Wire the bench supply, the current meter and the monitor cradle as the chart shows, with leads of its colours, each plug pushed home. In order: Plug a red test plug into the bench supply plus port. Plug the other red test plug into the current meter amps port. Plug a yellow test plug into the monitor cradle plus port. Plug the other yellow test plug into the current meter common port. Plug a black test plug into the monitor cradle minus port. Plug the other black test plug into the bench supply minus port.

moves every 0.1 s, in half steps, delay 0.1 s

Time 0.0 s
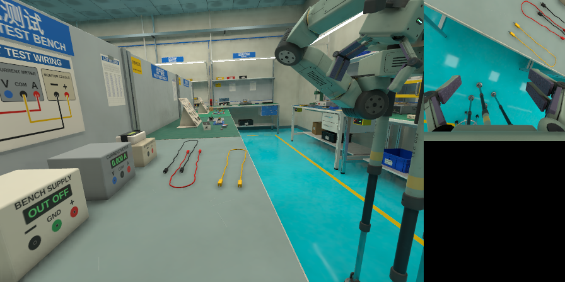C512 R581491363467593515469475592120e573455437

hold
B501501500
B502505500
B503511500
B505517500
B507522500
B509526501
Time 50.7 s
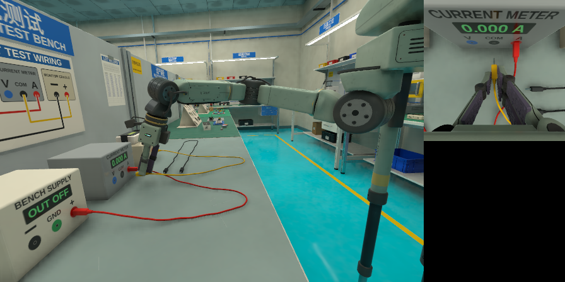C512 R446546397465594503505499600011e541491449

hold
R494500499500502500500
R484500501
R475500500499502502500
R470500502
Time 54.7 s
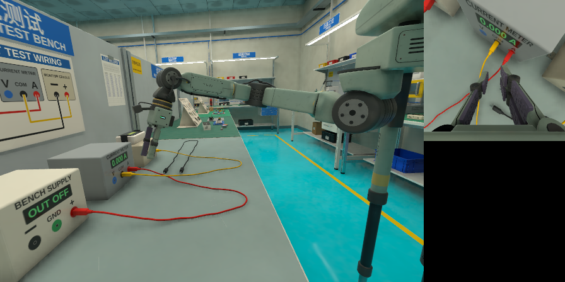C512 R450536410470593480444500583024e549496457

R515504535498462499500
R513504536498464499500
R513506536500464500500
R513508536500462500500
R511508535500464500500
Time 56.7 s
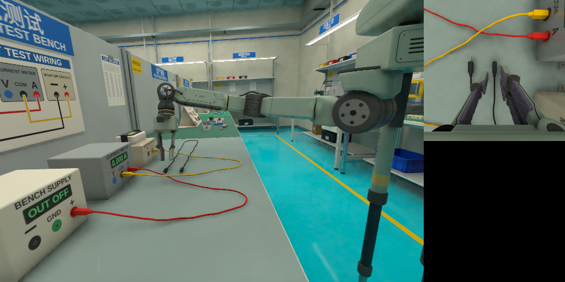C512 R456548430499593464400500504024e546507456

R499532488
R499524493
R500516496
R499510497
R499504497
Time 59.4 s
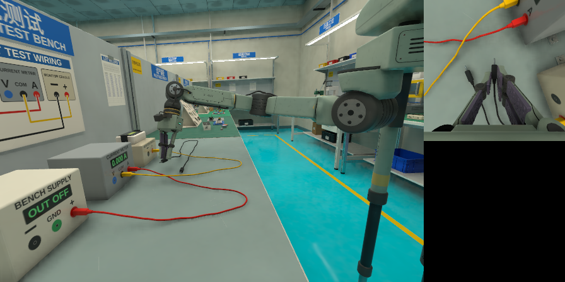C512 R456544433483593468412501548011e554505461

R500490530502538501500
R499492531502538501500
R497494532500538500500
R496498529500536500500
R498500530500536500500
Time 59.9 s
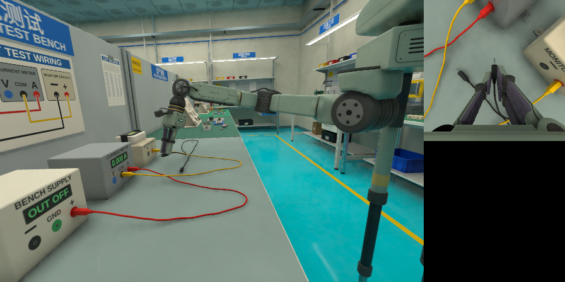C512 R455542441473593477435500576011e560502464

R497500532499538502500
R495502531499538502500
R493504530500538500500
R491504529502536501500e504496502
R490506528502538501500
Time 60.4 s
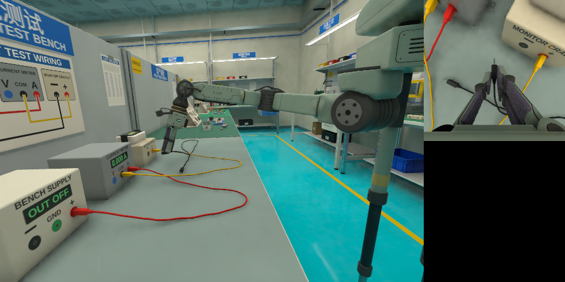C512 R454543449466593487465500594011e563501466

R489508526500538500500
R485508519500538500500
R485508512500536500500
R486506506502532501500
R490504502500526500500
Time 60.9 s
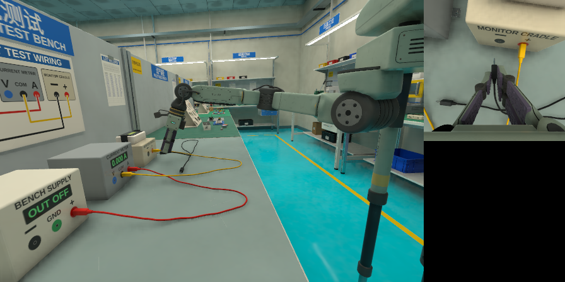C512 R450545454464593499498500600011e562499465

R494502499500516500500
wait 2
R500500500500500500500
hold
R496500500
R485500499500502500500
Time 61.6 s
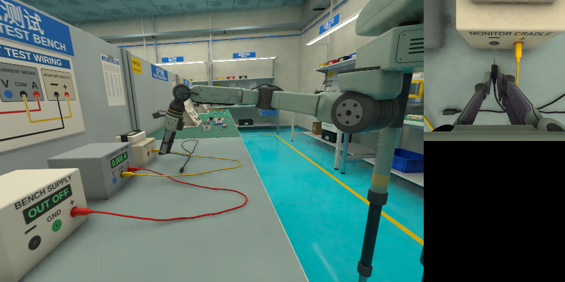C512 R449545454464593502505500600011e560498464

R475500500
R470500500
R473500499
R481500501
R487500502
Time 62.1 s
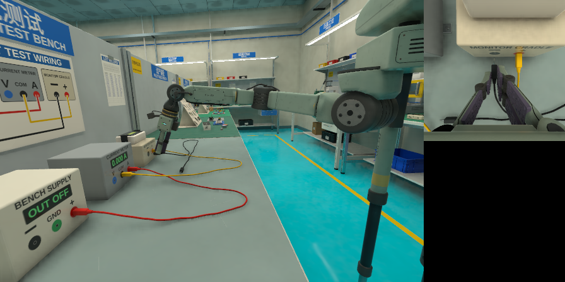C512 R443545453464593502506500600011e554498461

R487500502
R487500500
R484500501
R482498500
R479498500
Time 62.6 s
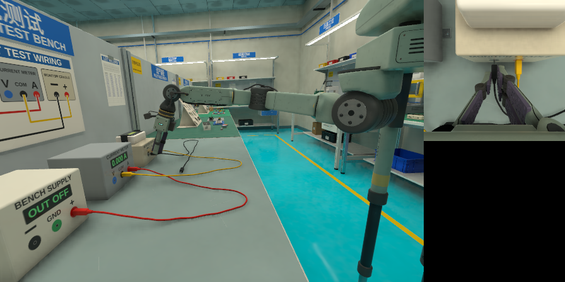C512 R440546454465594502506500600011e551498458

R481500501
R484500501
R494500499
R503500499
R504500500
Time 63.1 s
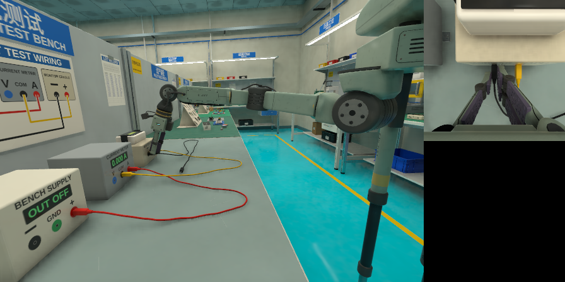C512 R438546454465594502506500600011e550498458

R504498500
hold
hold
R503498499500500500513
hold
hold
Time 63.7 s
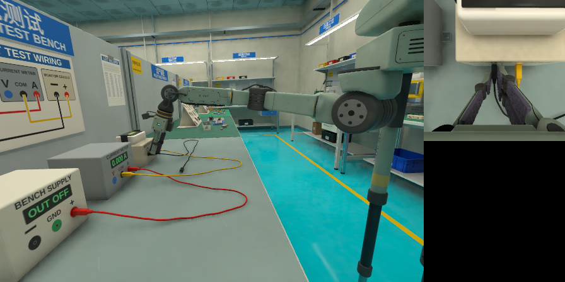C512 R439546454463593503506500600014e551499459

hold
hold
hold
R503498499
R503496499
R504490500
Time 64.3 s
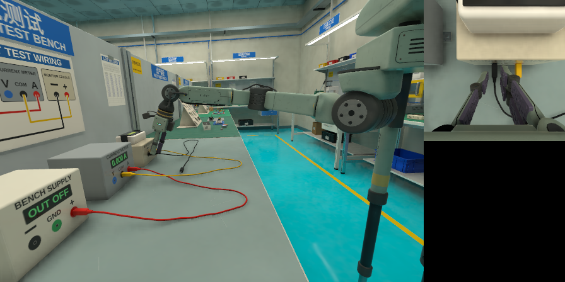C512 R439545454464593503506500600024e551498459

R509484500500498500500
R514480499500488500500
R522476498500478500500
R528476494498470499500
R529476493498464499500
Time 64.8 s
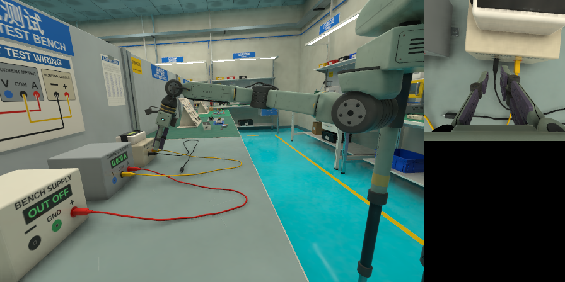C512 R444540453463593497492500600024e555497461

R532482490501462498500
R533486486500462500500
R533490484500464500500
R532492483498464499500
R532496483499464497500
